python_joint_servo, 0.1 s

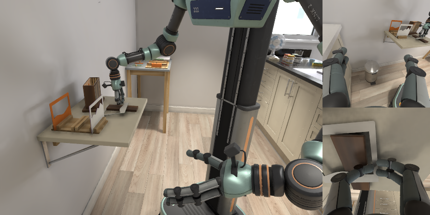R joints -1 28 78 35 -85 110, 369 -408 14, -11 11 -99, -45 -89 -5, 4, tips 0 -13 130, 12 8 132, -12 6 129. L joints -17 42 72 137 -60 -23, 427 362 146, 62 -74 -26, -75 -65 5, 126, tips 0 75 145, 12 -74 147, -12 -74 147. Torso joints 921. Base. Camera 641 666 469, -41 -82 -40, -90 44 3
right.servo_j([-0.025, 0.494, 1.359, 0.609, -1.479, 1.919])
right.gripper.move(0.004)
right.move_thumb(0.000, -0.013, 0.130)
right.move_index(0.012, 0.008, 0.132)
right.move_middle(-0.012, 0.006, 0.129)
left.servo_j([-0.291, 0.725, 1.249, 2.385, -1.051, -0.407])
left.gripper.move(0.126)
left.move_thumb(0.000, 0.075, 0.145)
left.move_index(0.012, -0.074, 0.147)
left.move_middle(-0.012, -0.074, 0.147)
torso.move(0.921)
base.move(0.000, 0.000, 0.000)

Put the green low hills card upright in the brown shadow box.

right.gripper.move(0.000)
right.move_thumb(0.000, -0.009, 0.127)
right.move_index(0.012, 0.003, 0.129)
right.move_middle(-0.012, 0.005, 0.129)
